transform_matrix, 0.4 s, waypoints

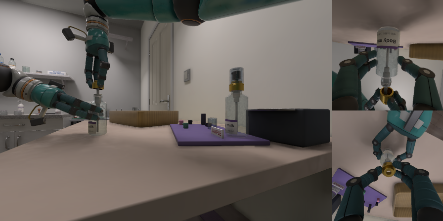R 616 -27 1004, 0 0 -100, 93 37 0, 21, tips 0 -19 145, 12 18 146, -12 20 147. L 617 -22 914, -8 -92 -37, 100 -8 0, 42, tips 0 29 145, 12 -30 146, -12 -29 146. Base. Head -25 0. Camera 170 -39 922, 90 -43 0, -43 -90 0
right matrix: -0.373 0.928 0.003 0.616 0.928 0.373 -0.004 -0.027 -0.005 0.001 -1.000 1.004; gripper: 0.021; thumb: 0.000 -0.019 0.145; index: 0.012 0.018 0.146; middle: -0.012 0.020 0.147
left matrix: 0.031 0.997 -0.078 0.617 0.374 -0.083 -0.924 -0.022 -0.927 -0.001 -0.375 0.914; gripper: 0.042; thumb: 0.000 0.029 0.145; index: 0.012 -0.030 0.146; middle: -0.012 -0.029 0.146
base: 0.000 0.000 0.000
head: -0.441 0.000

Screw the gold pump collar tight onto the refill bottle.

right matrix: -0.371 0.929 0.005 0.616 0.929 0.371 -0.003 -0.027 -0.005 0.004 -1.000 1.001; gripper: 0.006; thumb: 0.000 -0.002 0.138; index: 0.012 0.005 0.141; middle: -0.012 0.004 0.141
left matrix: 0.031 0.997 -0.077 0.617 0.374 -0.083 -0.924 -0.022 -0.927 0.000 -0.375 0.914; gripper: 0.027; thumb: 0.000 0.004 0.136; index: 0.012 -0.008 0.140; middle: -0.012 -0.008 0.141
head: -0.439 0.000
